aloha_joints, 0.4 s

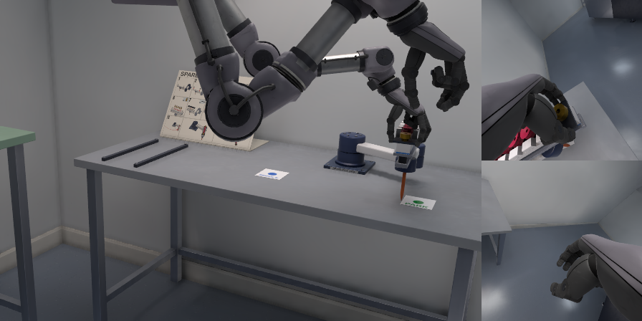R joints 13 17 128 16 -102 10, 479 -320 408, 0 0 -100, 100 0 0, 33, tips 15 22 124, 23 71 125, 5 71 125, -11 40 66, -27 38 59. L joints 31 -5 66 13 -65 -28, 643 182 216, -1 -1 -100, -89 45 0, 52, tips 15 -12 124, 23 -79 125, 5 -79 125, -12 -43 56, -28 -40 50. Torso joints 634. Base. Camera 88 -1224 564, 7 96 -28, 100 -7 3
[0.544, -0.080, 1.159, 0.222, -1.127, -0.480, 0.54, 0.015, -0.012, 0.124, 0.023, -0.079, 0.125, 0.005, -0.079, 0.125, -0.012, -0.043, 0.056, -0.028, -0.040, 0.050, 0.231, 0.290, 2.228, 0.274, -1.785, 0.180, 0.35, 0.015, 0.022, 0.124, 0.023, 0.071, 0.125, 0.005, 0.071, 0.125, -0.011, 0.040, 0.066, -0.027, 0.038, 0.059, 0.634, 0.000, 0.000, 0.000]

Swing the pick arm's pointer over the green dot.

[0.791, -0.104, 0.695, 0.096, -0.860, -0.282, 0.39, 0.019, -0.041, 0.118, 0.022, -0.067, 0.124, 0.005, -0.067, 0.122, -0.012, -0.043, 0.056, -0.027, -0.040, 0.050, 0.231, 0.293, 2.229, 0.279, -1.786, 0.184, 0.36, 0.015, 0.022, 0.124, 0.023, 0.071, 0.126, 0.005, 0.072, 0.125, -0.011, 0.040, 0.066, -0.027, 0.038, 0.059, 0.634, 0.000, 0.000, 0.000]
